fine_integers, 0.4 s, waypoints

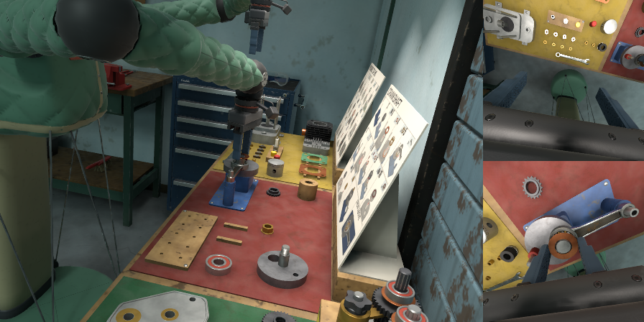R 678 -97 112, -1 0 -100, -27 -96 1, 44. L 635 226 362, 0 0 -100, 0 -100 0, 110. Base. Camera 847 -1135 475, -15 93 -35, 97 20 11
67779,-9668,11165,31070,-4265,-87,4380,63457,22599,36198,-31407,-21,32,11000,0,0,0

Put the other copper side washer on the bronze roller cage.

67681,-9674,10999,31084,-4264,-65,3789,63467,22592,36197,-31412,-20,31,11000,-1,1,2
